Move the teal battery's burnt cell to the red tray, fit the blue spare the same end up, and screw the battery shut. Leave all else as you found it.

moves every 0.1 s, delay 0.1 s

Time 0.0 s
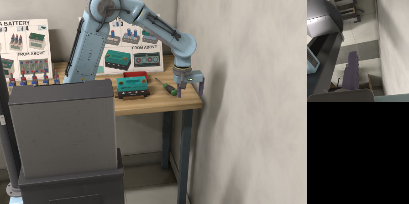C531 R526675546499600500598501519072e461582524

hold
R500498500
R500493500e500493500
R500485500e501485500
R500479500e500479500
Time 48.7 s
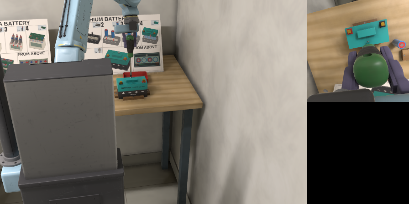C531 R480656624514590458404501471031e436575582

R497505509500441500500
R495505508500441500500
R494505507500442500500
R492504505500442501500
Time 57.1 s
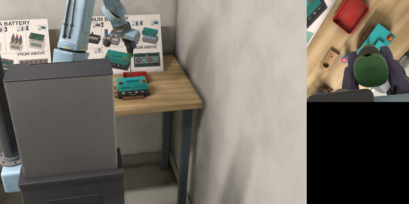C531 R473656627521589540588501452031e449554550

R497503497500473501500e531504488
R498503497500473501500
R498503497500473500500e537508488
R499503496500472500500
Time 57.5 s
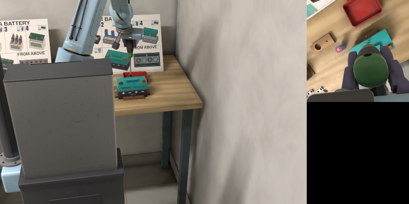C531 R472657626503590544600501491031e462556544

R499503496501471500500
R500503496501471501500
R500502496500468500500
R501502495500462500500
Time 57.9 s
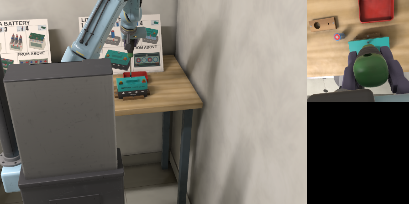C531 R471657624484590541594501533031e480561538

R502502494501457500500e550537493
R504502494501455500500
R504502494500454500500
R505502495500455500500
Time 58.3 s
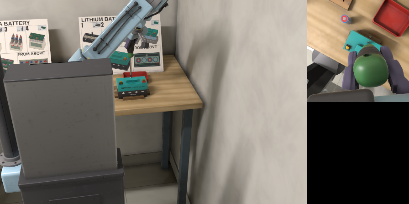C531 R472657621463590524556501583031e500575536

R506503496501455500500
R506503497501455500500
R505503498500467500500
R502503499500484500500
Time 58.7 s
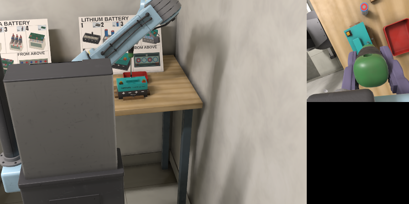C531 R474657620455590500501501600031e508588543

hold
hold
R500502500
R500497500
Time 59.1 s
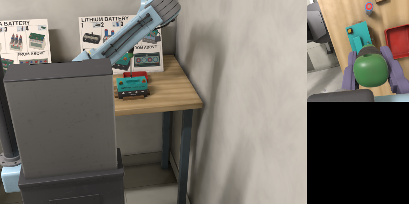C531 R475657620456589494488501599031e508589545

R500490500500501500500
R499478500500506500500
R498471500500513500500
R496478502500526500500
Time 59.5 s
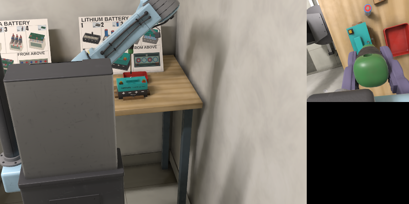C531 R474650620455589496494501600031e507587544

R495489503500538500500e490478476
R495495504500545501500
R495495505500546501500
R495495506500546500500
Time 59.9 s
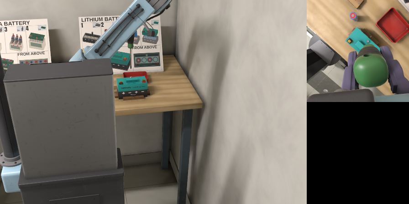C531 R472646621460589521550502587031e501576535

R496495506500547500500
R498496506500545500500
R500496507500543500500
R500496507500541500500
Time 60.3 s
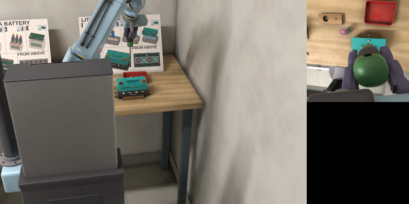C531 R471644624483590541593501536031e482561531

R501496505500536500500
R501497504500531500500
R502497504499529500500
R502497505499529500500
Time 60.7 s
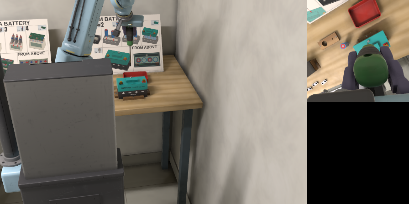C531 R472642626506589545599502484031e461552536

R504498505500529500500
R505498506500529500500
R505498506500529500500e487503515
R508499508499534500500e491505520
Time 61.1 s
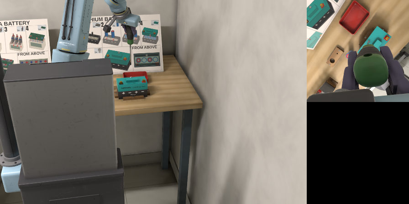C531 R474641628524589538583502444031e449551541

R513499510499541501500
R514499512500546500500
R516499511500549500500
R517499511500552500500
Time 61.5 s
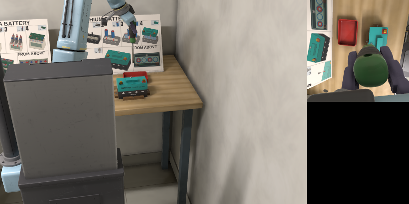C531 R479640632541589517534502406031e445554552

R517499510499553500500
R518500506501552502500e508526537
R524502501505550507500
R532508496511542512500
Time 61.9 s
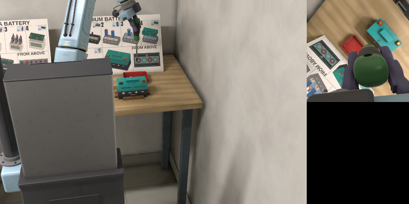C531 R487640636539591484457503410031e445565569

R535516490518526517500
R537520484524515519500
R537523483525510519500
R532527487524507518500
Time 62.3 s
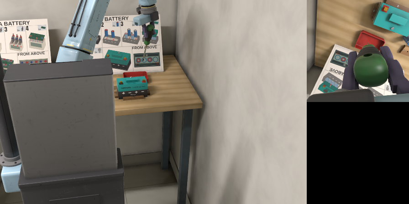C531 R500646632514599495427507432031e459566567

R527530489524505516500
R524530489523505515500
R523532491522506515500
R521536494522506515500
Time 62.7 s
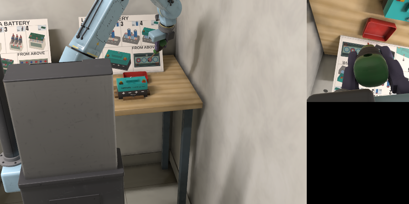C531 R512658628491595529418509444031e478568555

R518538496523505514500e556531473
R517539497523505514500e555539474
R514545500523506515500e558552475
R514549502524506515500e557564476
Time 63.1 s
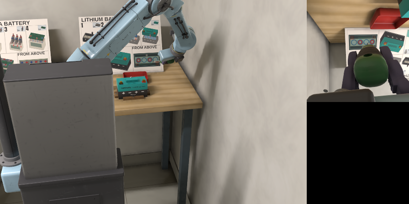C531 R520675626475577558411506454031e501581545

R510551503520505512500e549568480
R506551503514504508500
R501547502508502504500
R500538501
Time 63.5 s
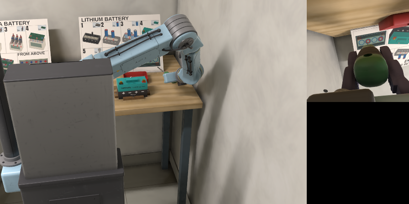C531 R524699628468551580407500463031e522609537

R499529500
R500521500500500500500
R500512499
R499505499
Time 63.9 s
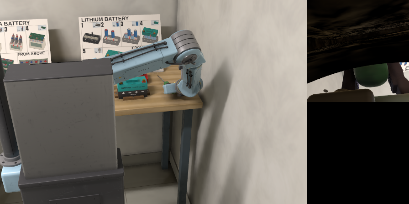C531 R524710628467550580407500462031e526622537

hold
hold
R500499500500500500519
hold
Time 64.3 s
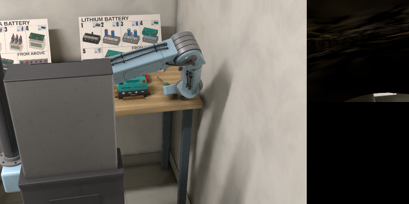C531 R524711628468550580407500462031e527623537

R500500500
hold
hold
R501500501
R503500501
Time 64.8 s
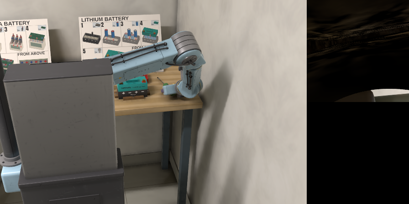C531 R524711628468550580407500462050e527623537

R503500501
hold
hold
R500498500
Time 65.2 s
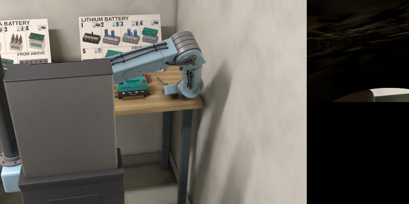C531 R525711629468550580407500462050e526623538

R500486500
R500473500
R499470500
R496473500498500499500
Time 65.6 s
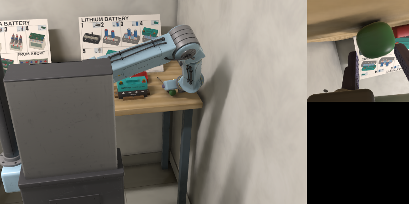C531 R525705629468550580407500463050e525618538

R489472498494501498500
R480468497490502496520e478453503
R469470495485504495500e467444509
R460475493480505493500e451437523
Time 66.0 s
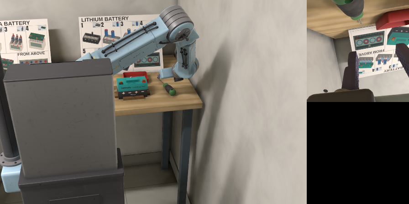C531 R519691627472560575406500465057e519602538

R458482493479505493500e443443531
R464490493481504494500e447458530
R468496493482504495500e450469530
R468497494482504496500e448474531
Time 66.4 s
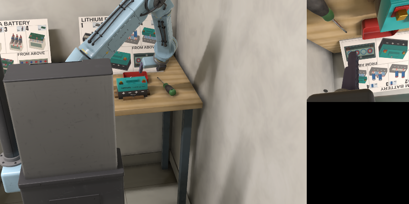C531 R503684624484581556404500472070e497579549

R469500494483504496500e448480531
R471503494484504496500e448486530
R472505494485503496500e451491529
R475508495487503497500e458497527
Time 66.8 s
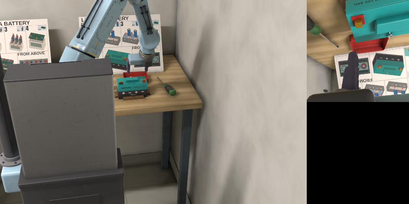C531 R490684621492593535403500477070e476570561

R481510496490502498500
R491508497494501499500
R497503499
hold
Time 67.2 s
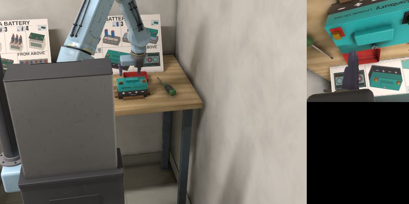C531 R483687619495597524402500480070e462570569

hold
R501504500493499499500
R503507499486499497500
R502511500483499496500
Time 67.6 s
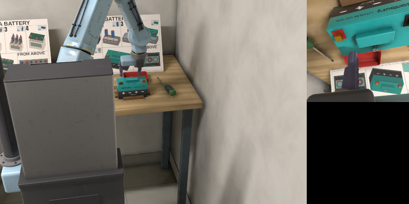C531 R484688619496598518402500479070e460571572

R503513499485499497500
R501513499491500498500
R498512499
R498507499
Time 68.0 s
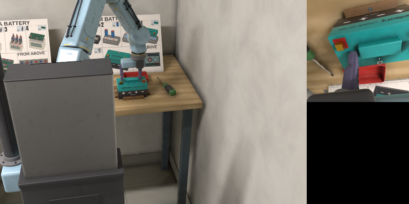C531 R485693619499600500402500479070e450578583

hold
hold
R499500500500500500469
hold
R500500500
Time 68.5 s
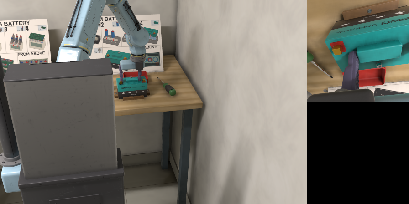C531 R484695619500600500402500479070e450579584

hold
hold
hold
hold
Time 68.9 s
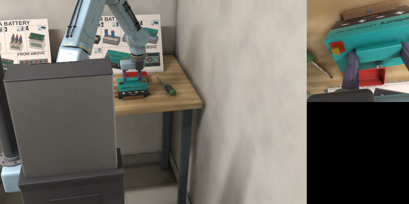C531 R484695619500600500402500479055e450579584

hold
R500498500
R500496500
R500493500
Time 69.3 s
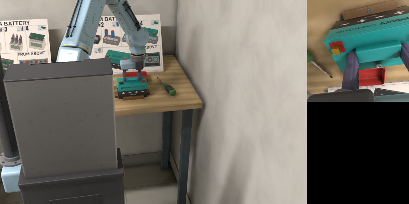C531 R484694619500600500402500479055e450578584

R500492500
R500494500
hold
hold
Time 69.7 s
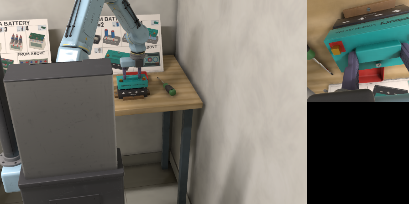C531 R484692618500600500402500479055e449577582

hold
R500487500
R499475500
R491478502
R482490506
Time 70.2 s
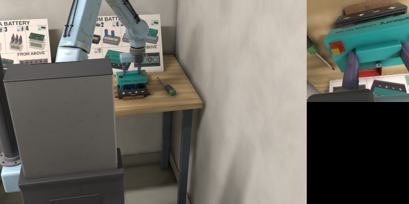C531 R484686618500600500402500479055e447574580

R472497510
R464498511e479497500
R453498514e473498501
R446499517e467500502
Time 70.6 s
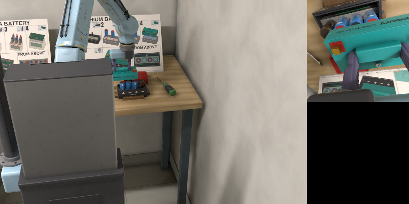C531 R473684622500600500402500479055e439572579

R441500519e463502503
R439501519500499500500e463505503
R438502519e463507503
R438504519e463509503
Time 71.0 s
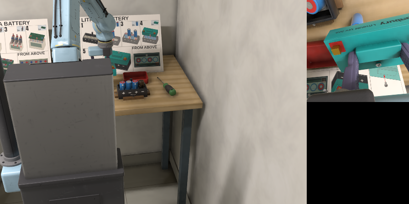C531 R445684631500600500402500478055e424573580

R437505519e462512504
R439506519e463514504
R441508518e466516504
R446510517e469518505
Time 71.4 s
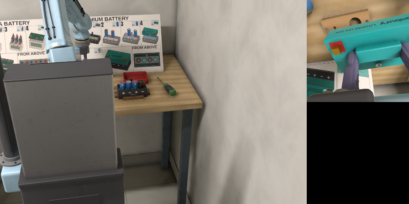C531 R418686639501600500402501478055e407578581

R453512514e474519505
R461513512e479518505
R473515508
R484514505
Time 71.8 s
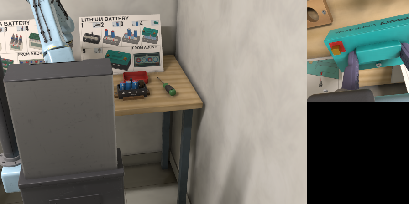C531 R399691645501600500402501478055e395586583

R493509502
R498503501
R500500500
hold
R500501500
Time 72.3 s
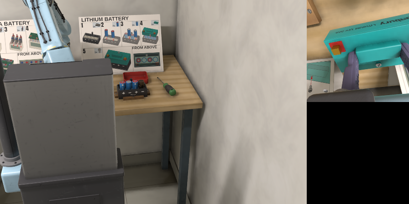C531 R396695646501600500402501478055e392590585

R500509500
R500517500
R500519500
R500516500500501500500
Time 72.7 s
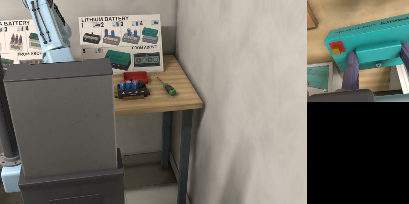C531 R396699646501600500402501478055e392592586

R500513500
R500509500500500500500
R501505500
hold
